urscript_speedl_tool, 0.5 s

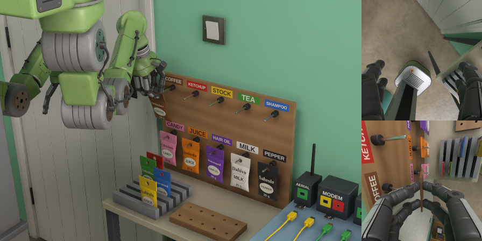R -103 677 1742, 21 94 25, -58 33 -74, 0, tips 18 -8 146, 18 7 146, -18 7 146, -18 -8 146. L -399 745 1803, 0 100 0, 99 0 11, 126, tips 18 74 147, 18 -74 147, -18 -74 147, -18 74 147. Base. Camera 1011, -1 41 91, 100 3 0

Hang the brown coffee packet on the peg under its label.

speedl(in_tool([-0.001, -0.016, 0.002, 0.01, 0.00, 0.00]), a=5) # right
rq_move(255) # right
set_thumb([0.000, 0.000, 0.000]) # right
set_index([0.000, 0.000, 0.000]) # right
set_middle([0.000, 0.000, 0.000]) # right
set_ring([0.000, 0.000, 0.000]) # right
speedl(in_tool([0.000, 0.000, 0.000, 0.00, 0.00, 0.00]), a=5) # left
rq_move(0) # left
set_thumb([0.000, 0.000, 0.000]) # left
set_index([0.000, 0.000, 0.000]) # left
set_middle([0.000, 0.000, 0.000]) # left
set_ring([0.000, 0.000, 0.000]) # left
set_base([0.000, 0.000, 0.000])
